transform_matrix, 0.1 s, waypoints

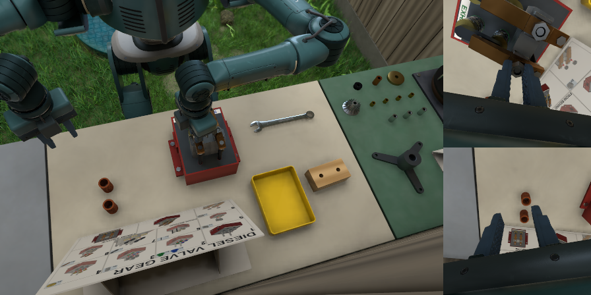R 356 -275 239, 0 -1 -100, -33 94 -1, 40. L 398 20 190, 0 0 -100, 97 23 0, 16. Base. Camera 754 -57 881, -40 17 -90, 28 96 5
right matrix: -0.945 -0.329 0.000 0.356 -0.329 0.944 -0.005 -0.275 0.002 -0.005 -1.000 0.239; gripper: 0.040
left matrix: -0.233 0.972 0.002 0.398 0.972 0.233 -0.004 0.020 -0.005 0.001 -1.000 0.190; gripper: 0.016
base: 0.000 0.000 0.000

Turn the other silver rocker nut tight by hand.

right matrix: -0.945 -0.328 0.000 0.357 -0.328 0.945 -0.006 -0.274 0.002 -0.005 -1.000 0.239
left matrix: -0.247 0.969 0.003 0.398 0.969 0.247 0.000 0.020 -0.001 0.003 -1.000 0.190; gripper: 0.008
